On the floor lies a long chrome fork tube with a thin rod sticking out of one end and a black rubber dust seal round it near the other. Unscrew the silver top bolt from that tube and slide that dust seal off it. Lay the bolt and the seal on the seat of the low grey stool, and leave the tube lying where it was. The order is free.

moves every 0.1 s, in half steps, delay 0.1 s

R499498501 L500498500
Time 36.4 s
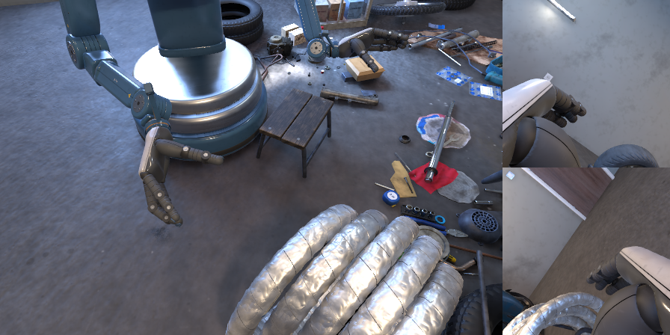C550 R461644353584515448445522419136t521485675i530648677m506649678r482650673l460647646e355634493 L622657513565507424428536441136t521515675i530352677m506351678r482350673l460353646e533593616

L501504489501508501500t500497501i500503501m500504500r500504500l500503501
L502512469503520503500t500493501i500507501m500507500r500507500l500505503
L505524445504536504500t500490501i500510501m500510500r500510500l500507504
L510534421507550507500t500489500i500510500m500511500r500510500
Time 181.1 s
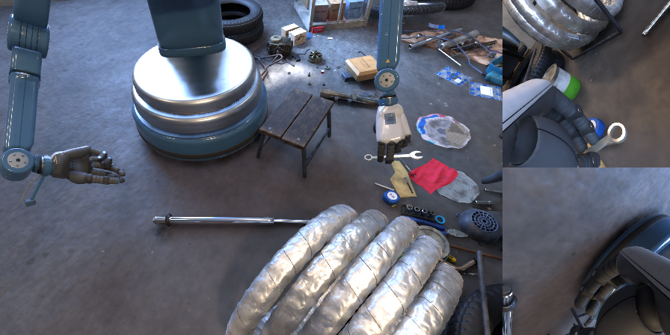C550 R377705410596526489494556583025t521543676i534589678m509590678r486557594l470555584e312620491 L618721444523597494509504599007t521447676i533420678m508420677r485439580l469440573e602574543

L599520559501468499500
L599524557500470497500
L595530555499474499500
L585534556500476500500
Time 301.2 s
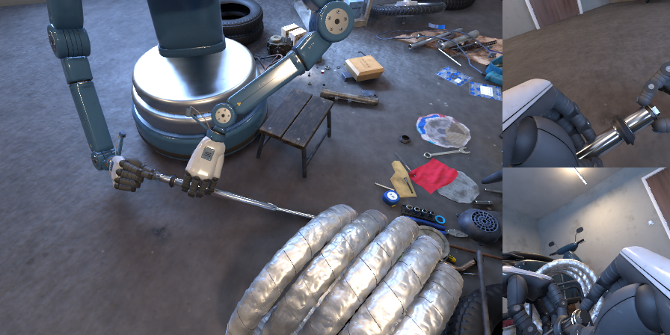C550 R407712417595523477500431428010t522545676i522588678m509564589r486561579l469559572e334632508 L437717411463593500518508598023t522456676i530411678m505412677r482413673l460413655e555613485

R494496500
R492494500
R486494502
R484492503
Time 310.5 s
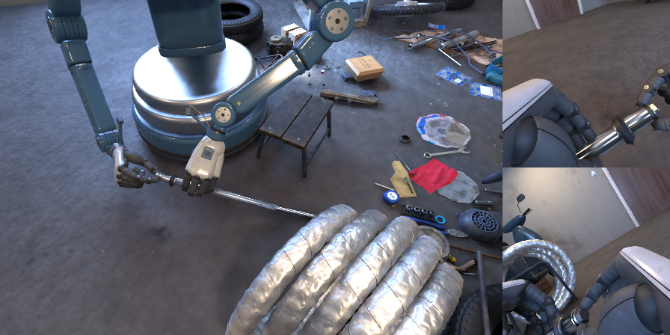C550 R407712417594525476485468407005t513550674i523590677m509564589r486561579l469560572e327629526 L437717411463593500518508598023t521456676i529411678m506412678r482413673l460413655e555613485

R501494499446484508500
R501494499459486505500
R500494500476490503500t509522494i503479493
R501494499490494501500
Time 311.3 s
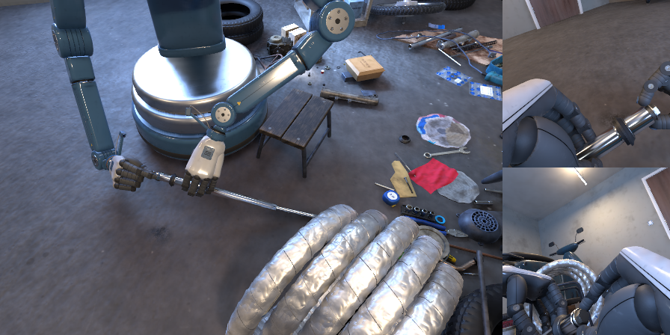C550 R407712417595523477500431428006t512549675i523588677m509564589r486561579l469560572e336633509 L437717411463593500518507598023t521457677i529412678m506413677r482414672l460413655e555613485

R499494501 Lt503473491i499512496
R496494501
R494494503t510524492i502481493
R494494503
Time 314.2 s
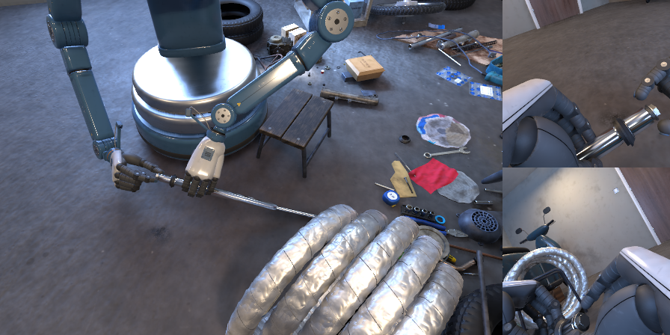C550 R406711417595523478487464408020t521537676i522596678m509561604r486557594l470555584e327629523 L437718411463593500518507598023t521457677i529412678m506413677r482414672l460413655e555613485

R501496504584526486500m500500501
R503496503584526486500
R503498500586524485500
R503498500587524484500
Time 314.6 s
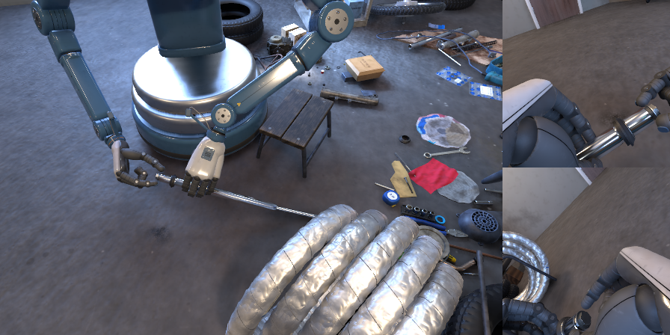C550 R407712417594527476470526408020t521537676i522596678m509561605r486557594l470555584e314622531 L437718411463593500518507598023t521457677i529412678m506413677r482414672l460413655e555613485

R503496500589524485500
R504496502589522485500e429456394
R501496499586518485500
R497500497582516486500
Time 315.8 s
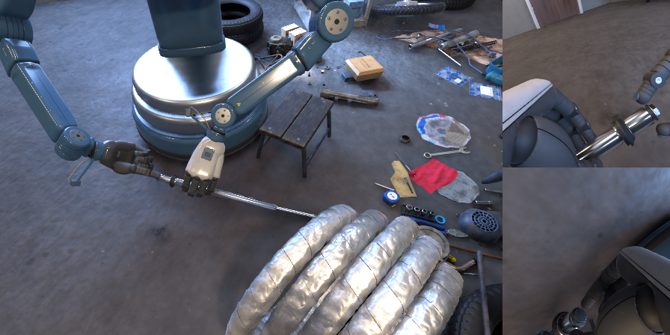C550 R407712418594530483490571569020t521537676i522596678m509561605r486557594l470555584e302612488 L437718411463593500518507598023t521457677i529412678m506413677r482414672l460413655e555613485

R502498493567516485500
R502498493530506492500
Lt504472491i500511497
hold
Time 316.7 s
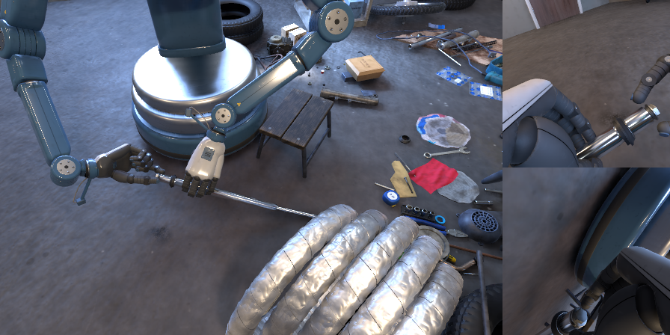C550 R407711417595527487504532595020t521537676i522596678m509561605r486557594l470555584e313617479 L437718411463593500518507598023t521456676i529411678m506412678r482414672l460413655e555613485

hold
Rt500499500i499498499
R500498500t500503500i500495499
Ri500494500
Rt500504500i500496500
Rt500503500i500496500
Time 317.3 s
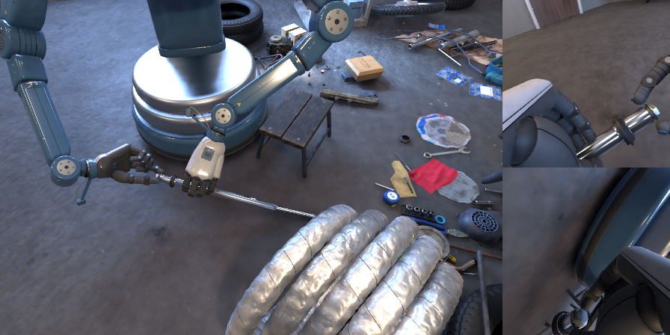C550 R407712417595527486504532595016t521539676i522592678m509561605r486557594l470555584e313617479 L437718411463593500518507598023t521456676i529411678m506412678r482414672l460413655e555613485

Rt500503500i500497500
Rt500503500
Rt500499500i500499500
Rt501510498i502489497m500500498r500500498l500501498
Rt502519494i503480493m500499495r500500496l501500496
Rt502523493i504477492r500500496l501501496
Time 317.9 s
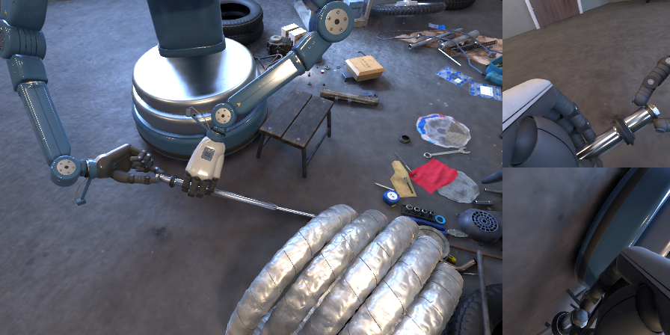C550 R407712417595527486504532595011t521542676i522588678m509561605r486557593l470555584e313617479 L437718411463593500518507598023t521456676i529411678m506412678r482414672l460413655e555613485

Rt502519494i503481493m500500495r500500496l501501496
Rt501521494i503479493m500500495r500500496l501501496
Rr500500496
Rt502522494i503478493m500500496r500501496l500501497
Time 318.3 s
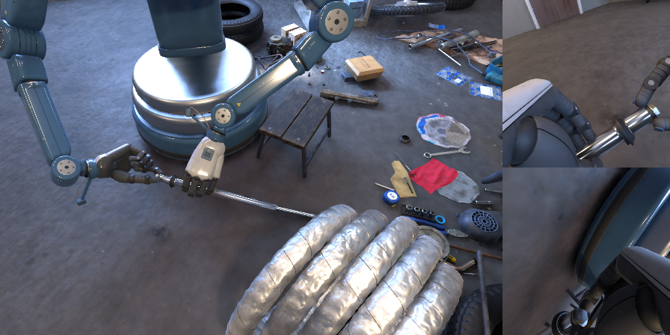C550 R407712417595527486504532595009t522544676i522587678m509561598r486557588l470557579e313617479 L437718411463593500518507598023t522456676i529411678m506412678r482414672l460413655e555613485

R500498500493498501500t502521494i503479493m500500496r499501496l500501497
R500498500480496505500t502520494i503480493m500500496r499501496l500501497
R500498500464492508500t502517495i503482494m500500496r499501497l500501497
R499496501448486511500t502515496i503484495m500501497r500502497
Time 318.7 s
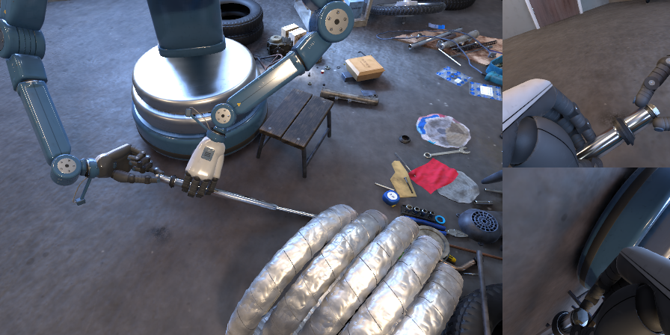C550 R407712417595528486502538593009t522544676i522587678m509561593r486558583l470558575e312617480 L437718411463593500518507598023t522456676i529411678m506412678r482414672l460413655e555613485

R500496503441484512500t501514496i503485495m500501497r500502498l500501498
R501496501438484512500t500514496m500502498l500501499
R500498503438486512500i502486496r499502499
R499498501440486514500
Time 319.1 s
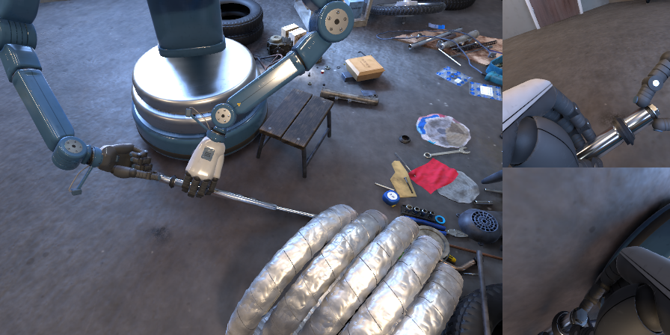C550 R408712417595529486489571570010t523544676i523587678m509563590r486560580l469559572e303613486 L437718411463593500518508598023t522456676i529411678m506412678r482413673l460413655e555613485

R499498501440486514500t502515496i502485495 Lt502474492i500514496
R500496500437486513500e471482534
R500496500438486512500t502514496
R499496499438486512500i502487496
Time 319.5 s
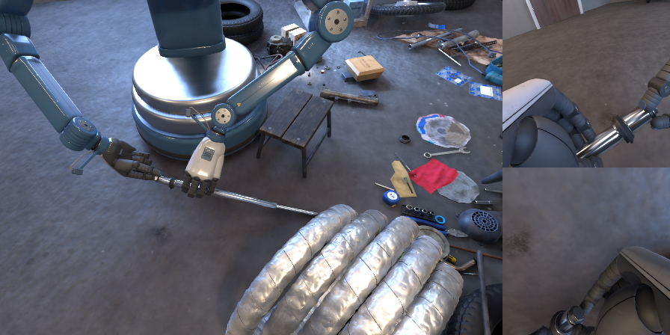C550 R407712417594531484475592530004t520548675i523584677m510563589r485561579l469560572e297609494 L437718411463593500518508598023t523455676i530410679m506411678r482413673l460413655e555613485

R500498500438486512500t503507498 Lt500477492i499517494m501511495
R500496500438488512500t502502500i501494498
R501496499438488512500i501497499
R501496499438488512500t500496502i500502501m500501498r500502498l500501499 Lt498477492
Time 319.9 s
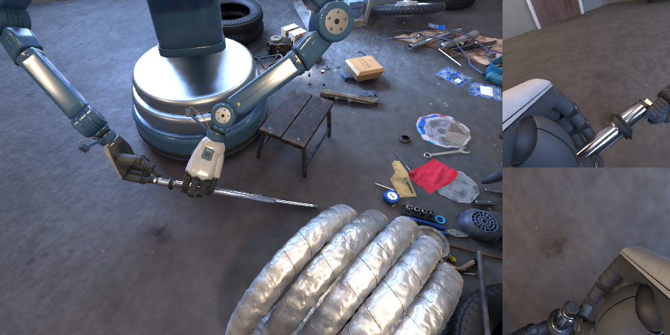C550 R407712417593531482466593483000t522557673i524577675m510563589r485561579l469560572e295609503 L437717410463593499517508598023t524454676i529408679m506411678r482415672l460413655e555613485

R500496497437488511500t498489503i498511503m499496512r501495510l502495509
R500496497437488511500t499490503i498511503m499498516r500496514l502496512
R500496497437488511500t499493502i498510502r500497512
R500498497437488511500m500502505 Lt497478492
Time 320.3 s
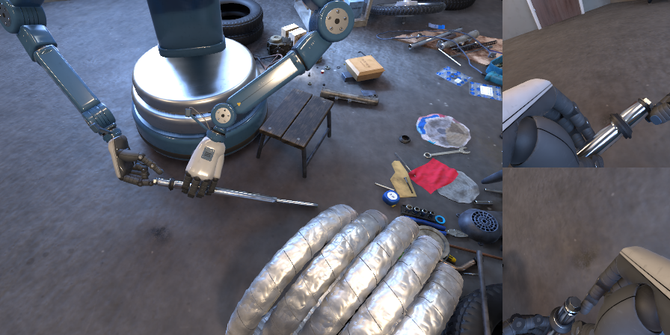C550 R407712417593530480464572441005t521548676i522589678m509560599r486557588l470555580e300614518 L437717410463593499517508598023t524453676i529408679m507411678r482415672l460413655e555613484

R501498499437488511500i500498500m500501502r500500502l500500502
R501498499437488511500i501494499
R503498503437488511500i501491499 Lt497475492i500515496m500508497r500501500
R501500504439486509500i502489498m500500501 L501498499
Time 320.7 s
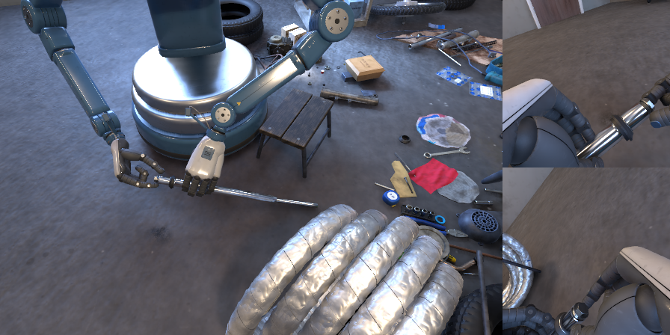C550 R407712416593528478468535412013t521546677i520597680m509562605r486557593l470556585e311620529 L437717411463593500517507598023t523456677i529411678m507413677r483416671l460413655e555613485

R501504507440486511500i501488498e564534502
R500502503440486511500i502487497 Lt498472491i500512496
R503502503440486511500i501488497
R501502501440484511500
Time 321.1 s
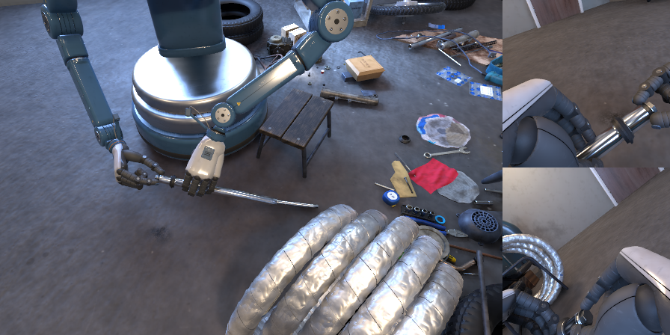C550 R407712416594526476479489403009t521545677i521590679m509562605r486557594l470556585e323627530 L437718412463593500517507598023t522457677i529412678m506414677r482416672l460413655e555613485

R499504501440484511500i501493498
R497504500440482511500
R500504500449484508500t500501500i500496499
R500502497460488506500
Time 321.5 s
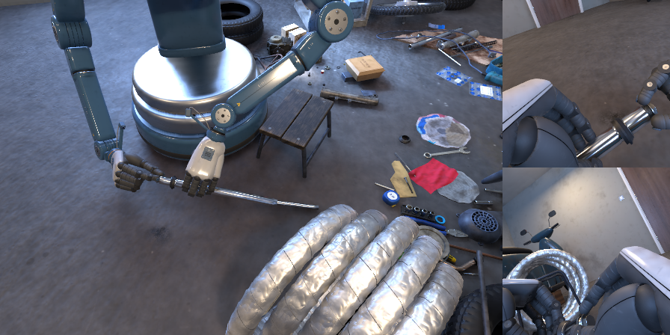C550 R407712417594524476492446416007t521545677i523584677m509562605r486557594l470556585e333632519 L437718412463593500517507598023t521456677i529411678m506413677r482415672l460413655e555613485

R500502497476492503500i499505501 L500504503t503492497i500506499m499503500r500501500l500502500
Ri499506502 Lr500501500l500503500
Lt501515506i501494503m499497503r500501501l500504500
Lt500512506i501497502m500499503r500503501l501506500
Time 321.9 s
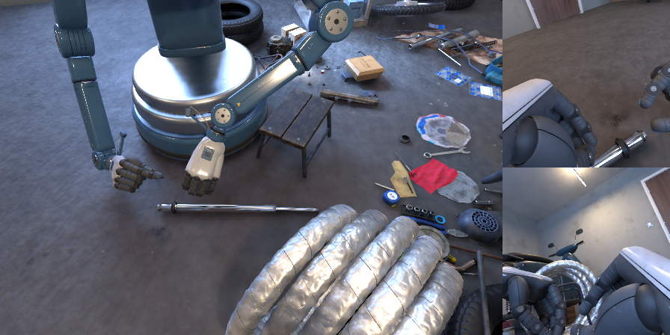C550 R407712417595522476499430429006t521546677i522584677m509562606r486557594l470556585e337634510 L437718411463593500517507598000t521435671i529421676m506421675r482417672l460415655e555613485

Ri500501500 Lt500509505i500499502m500501502r500504501l501506500
R500498500 Lt500499502i500503501m500504501r500505500l500505500
Lt500496500i500505500m500505500r500505500
Lt500495500i500506500m500505500r500505500
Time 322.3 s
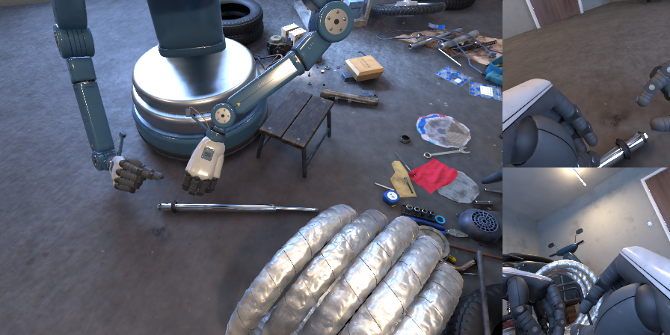C550 R407712417595522477499430428007t521546677i522586678m509562606r486557594l470556585e337634509 L437718411463593500517507598005t521446677i530419678m506421678r482421673l461422655e555613485

Lt500496500i500506500m500504500
R499498501504502499500t500498500i499502500 L500500500t500504500i500498500m500496500r500495500l500494500
R497498503520506495500t500495500i499506500 L499504499499498499500t500508500i500490501m500491500r500491500l501492500
R496498504543510491500t500492500i499508500 L497508497499498496500t500511500i500489500m500488500r500491499l500490500
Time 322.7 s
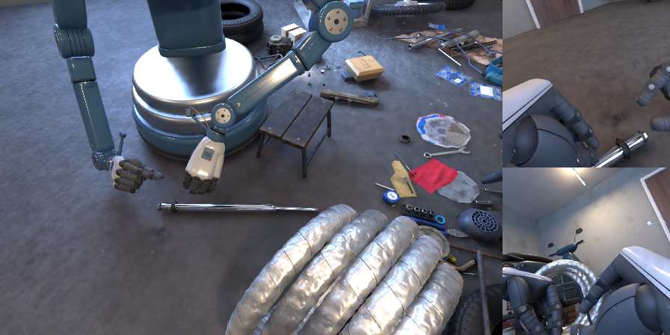C550 R407712417595522477498431427007t521546677i522587678m509562606r486557594l470556585e337633510 L437718411463593500517507598000t521442677i530424679m506425678r482425673l461422655e555613485

R491496505564516488500 L496514496500496494500t500512500i500489500m500488500r500490500l500488500
R490494507579522486500i500504500 L495518494499496493500t500512500i500491499m500489500r500489500l500488500
R487494509584524484500 L496520496499494493500t500512500i500490499m500489500r500488500l501489500
R490494509587524484500 L495520494499494493500t500510500i500491500m500491500r500489500l500490500
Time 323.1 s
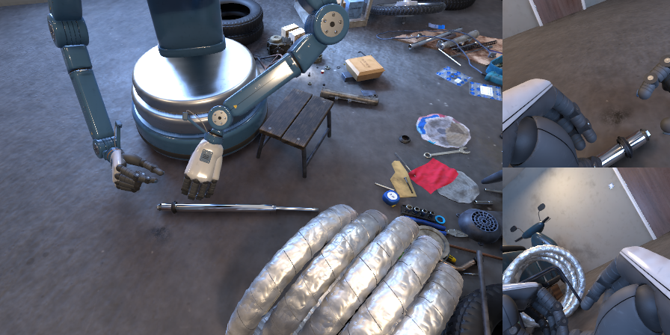C550 R406712417595524478486468406019t521538677i521594678m509562606r486557594l470556585e327629524 L436721410466594499515507599026t521457677i530410678m506410678r482411673l461407655e551615485

R490494509586524485500 L495520494499494493500i500494500
R491492508584524486500 L495520494498496491500
R490494509587522486500 L497520494498496491500
R491494508587520486500 L496520493498494491500e473510494
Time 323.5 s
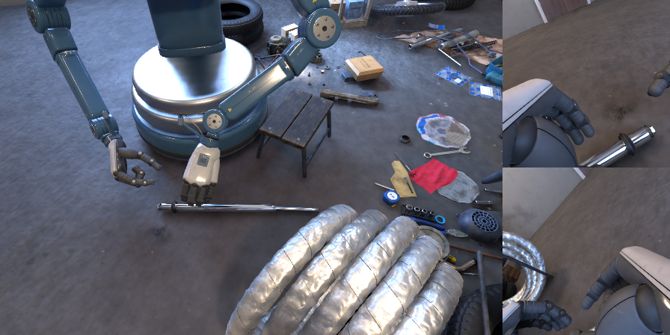C550 R403712419594526478470532410019t521538677i522595678m509562606r486557594l470556585e310619531 L435726409471596497512506599044t521466677i530401678m505401678r482400673l461397655e546618485

R490496507580518488500 L496518493499494493500
R490496507573514489500 L493514495497496494500
R491496505567512491500 L497514497497496494500
R489496502561508494500e447436365 L497514497499496496500
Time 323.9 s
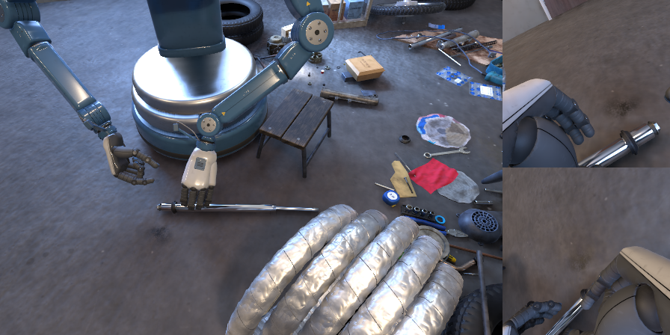C550 R402711420594527479466579450019t521538677i522595678m509562606r486557594l470556585e293608515 L435730407476597496509507599044t521466677i530401678m505401678r482400673l461397655e541620484

R490496504557508492500e459440370 L496512496499496496500
R487496501554508492500e474448387 L497512497499496496500
R490498501554508492500e489466416 L497512497499498496500
R490494498554508492500e504490453 L497512494499498496500
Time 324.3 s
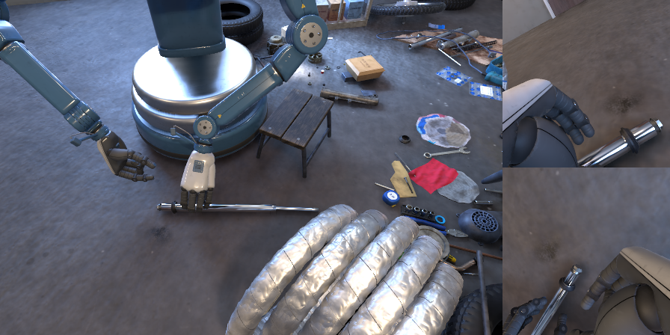C550 R400711422594529481469595492019t521538677i522595678m509562606r486557594l470556585e285597493 L434734406479598494506507600044t521466677i530401678m505401678r482400673l461397655e537622484

R493494498556508490500e517512480 L496512496499496493500
R493494498567510488500 L496512496
R492498497579514486500 L497514497499496496500
R493496495573514486500e540534470 L499512496499496496500
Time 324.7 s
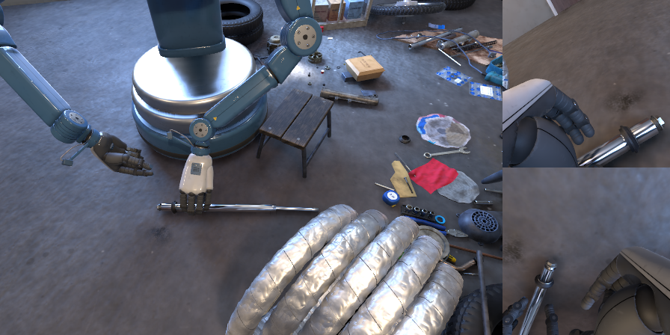C550 R398711423594530486477590537019t521538677i522595678m509562606r486557594l470556585e287597486 L434737405483598494505507600044t521466677i530401678m506401678r482400673l461397655e532623484

R496496496557510489500e539534478 L497508497499498496500
R496496496534506493500
hold
L500498500
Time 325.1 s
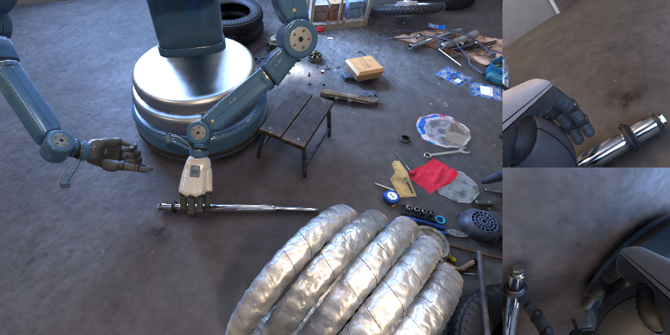C550 R396710424595528489488567573019t521538677i522595678m509562606r486557594l470556585e293602481 L434739404486599493503507600044t521466677i530401678m506401678r482400673l461397655e529624484

hold
hold
L499502501
L499506501
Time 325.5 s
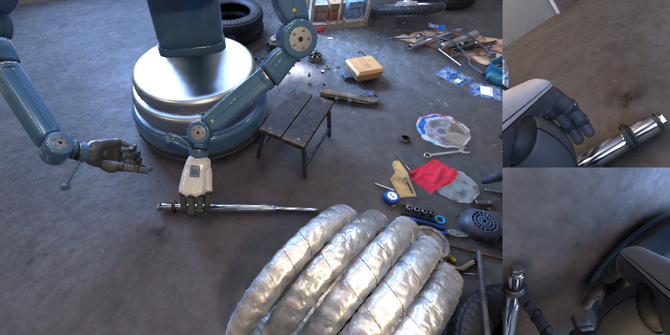C550 R396710423595528490488567573019t521538677i522595678m509562606r486557594l470556585e293603481 L434739404486599493503507600044t521466677i530401678m505401678r482400673l461397655e529624484

L501512501
L503516500
L501518501
R501498501 L501516501
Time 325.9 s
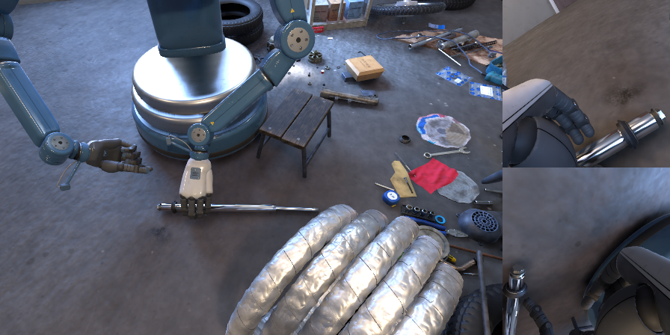C550 R396710423595528490488567573019t521538677i522595678m509562606r486557594l470556585e293603481 L433742405486599493503507600044t521466677i530401678m505401678r482400673l461397655e528625485

L503512503
L501508501
R500498500
hold
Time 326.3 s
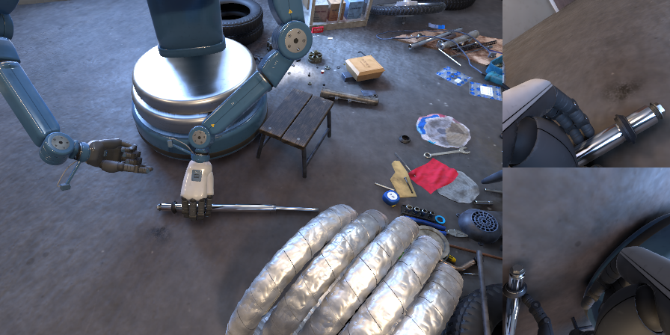C550 R396710423595528490488567573019t521538677i522595678m509562606r486557594l470556585e293603481 L434745405486599493503507600044t520467677i530401678m506401678r482400673l461397655e526626485

Lt501500500
hold
Lt501498500m500501500r500501500
Lt501495500i500504500m500504500r500504500l500504500
Li500505500m500505500r500505500l500505500
Lt500495500i500505500m500505500r500505500l500505500
Lt500496500i500505500m500505500r500505500l500505500
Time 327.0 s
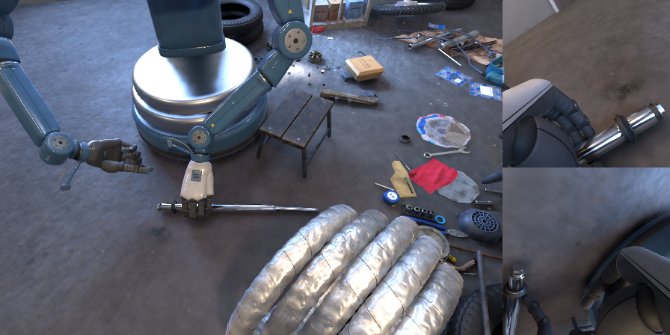C550 R396710423595528490488567573019t521538677i522595678m509562606r486557594l470556585e293603481 L434745405486599493503507600036t522462677i530405678m506405678r482404673l461401655e526626485

Lt500496500i500505500m500505500r500505500l500505500
Lt500496500i500505500m500505500r500505500l500506500
Lt500496500i500505500m500505500r500505500l500506500
Lt500501500i500501500m500505500r500505500l500506500
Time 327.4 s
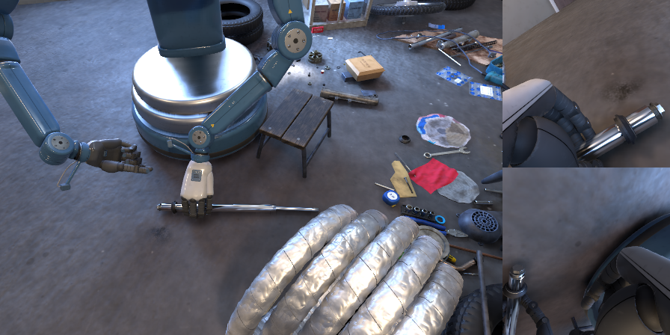C550 R396710423595528490488567573019t521538677i522595678m509562606r486557594l470556585e293603481 L434745405486599493503507600027t522458677i530410678m506411678r482411673l461408655e526626485

Lt500493498i500504499m500502499r500505500
Lt501482495i500508497m500503498r500502499l500503500
Lt502472491i499513496m501505497r500504499
Lm501506497r500505498
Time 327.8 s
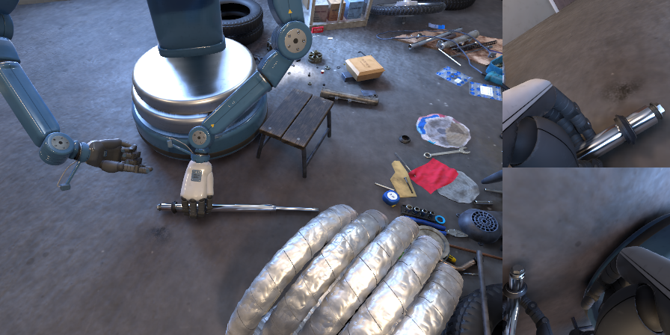C550 R396710423595528490488567573019t521538677i522595678m509562606r486557594l470556585e293603481 L434745405486599493503507600024t522457676i530412678m505412678r482412673l461413655e526626485

Lt502474491i499514495m500508497r501505498l501502499
Lt502475492i499515495m500508497l501503499
L500496500500498500500
Ll500501500
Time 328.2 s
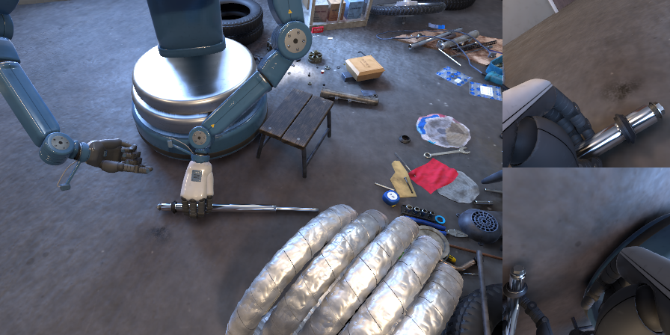C550 R396710423595528490488567573019t521538677i522595678m509562606r486557594l470556585e293603481 L434746405486599493504507600021t522455676i529413677m506413678r483413673l461414655e526626485

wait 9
L500494500
hold
hold
L501488501e509494495
L503480503500500503500
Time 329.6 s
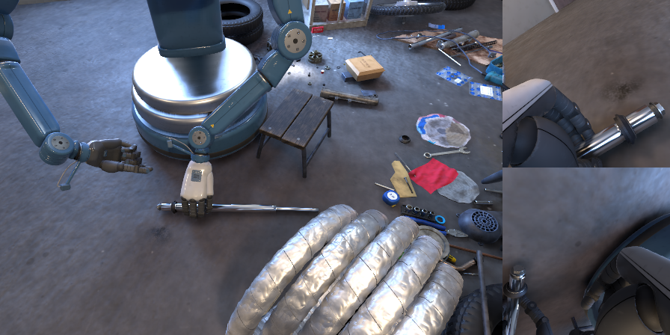C550 R396710423595528490488567573019t521538677i522595678m509562606r486557594l470556585e293603481 L434746405486599493503507600021t521455676i529413677m506413678r483413673l461413655e525626485

L503472503500500506500
L504466507500500508500
L506456513501502510500
L508446517502504511500t503475492i500513496l500502500
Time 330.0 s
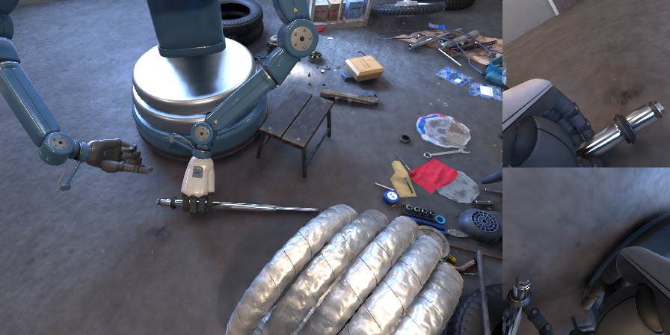C550 R396710423595528490488567573019t521538677i522595678m509562606r486557594l470556585e293603481 L434740406482598493504508600021t521455676i529413677m506413678r483413673l461414655e531625486

L509444519501504513500e555480505
L510446523501504513500
L511448525502506511500
L513450526502506511500
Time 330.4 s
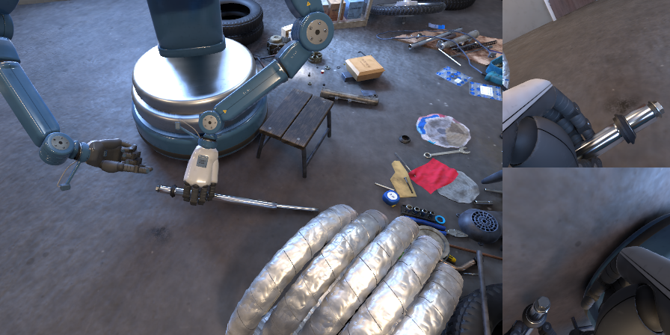C550 R396710423596528490488567573019t521538677i522595678m509562606r486557594l470556585e293603481 L436729411473596494507508599021t521455676i530413677m506413678r483413673l461414655e542621488

L513454523502506511500
L510462520504504510500e538482504
L509470513501504507500e527484497
L507478510501502504500e520488498
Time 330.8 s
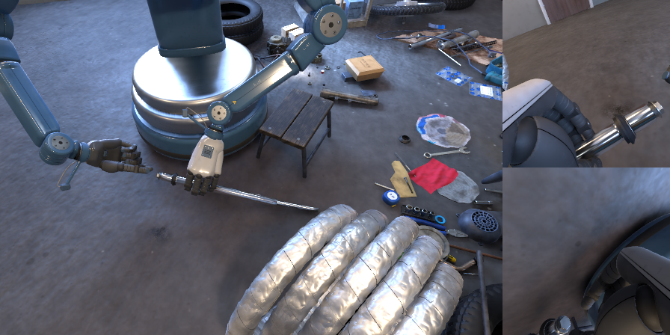C550 R396710423595528490488567573019t521538677i522595678m509562606r486557594l470556585e293603481 L438721415466594497511507599021t521455676i530413677m506413678r483413673l461414655e552617491

L505486506e510494499
L501492501501500501500e503498497
Le499498496
hold
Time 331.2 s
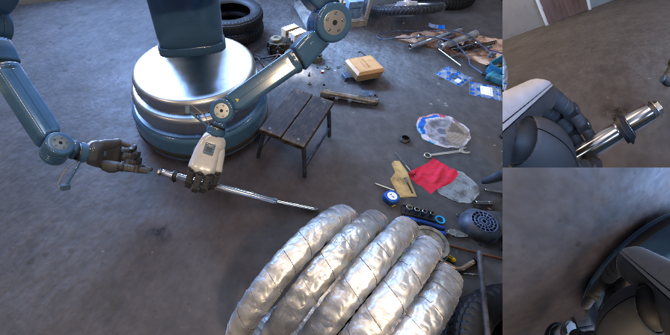C550 R396710423595528490488567573019t521538677i522595678m509562606r486557594l470556585e293603481 L438720417464593497512507599021t521455676i530413677m506413678r483413673l461414655e555616491

L503494500
L501494501500498500500
R503498500
R507498499
R513500499
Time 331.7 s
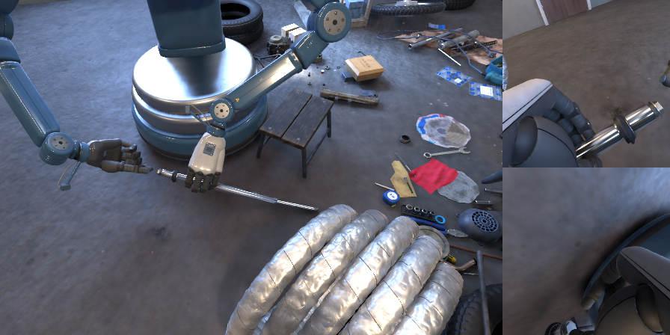C550 R397710423595528490488567573019t521538677i522595678m509562606r486557594l470556585e293603481 L438720417464593497512507599021t521455676i530413677m506413678r483413673l461414655e555616491

R517500498 Lt504475492
R520500498500498500500
R521500497
R524500497
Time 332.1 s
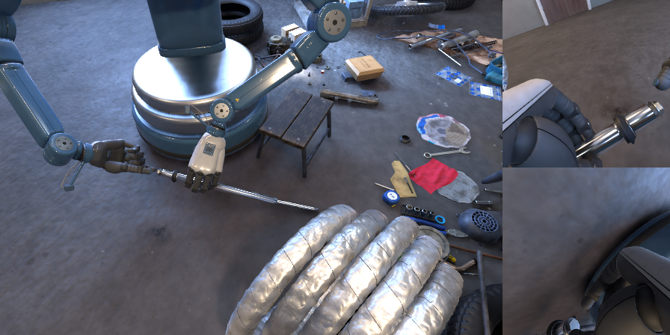C550 R400711423596528490488567573019t521538677i522595678m509562606r486557594l470556585e295604480 L438720417464593497512507599021t521455676i530413677m506413678r483413673l461414655e555616491

R524500497
R520502498
R516502499
R513502499
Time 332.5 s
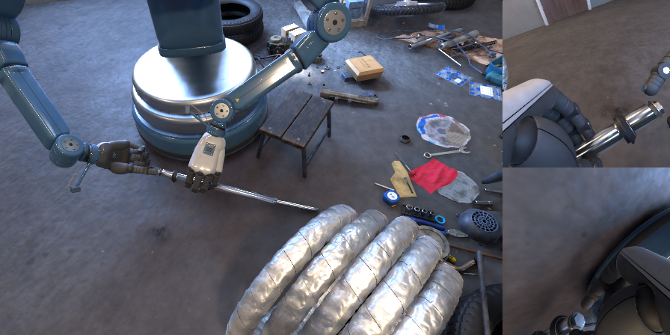C550 R405711422596528491488567573019t521538677i522595678m509562606r486557594l470556585e298606479 L438720417464593497512507599021t521455676i530413677m506413678r483413673l461414655e555616491

R511500498
R507500499
hold
hold
